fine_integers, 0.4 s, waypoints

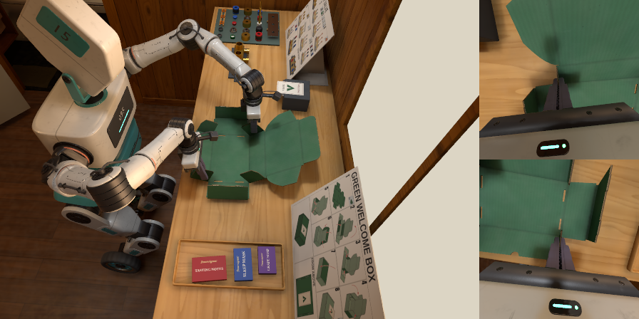R 425 -82 43, 20 1 -98, 8 -100 0, 2. L 583 154 51, 7 7 -100, 12 -99 -6, 2. Base. Camera 595 -702 1029, -4 58 -81, 99 11 2
42489,-8223,4346,-31168,-1296,-3213,228,58301,15370,5078,-30701,-1830,-1162,227,0,0,0

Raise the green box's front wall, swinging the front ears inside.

43805,-8083,4285,-31390,-1214,1439,0,58316,15390,4787,-30720,-1763,-1232,40,-32,1,0
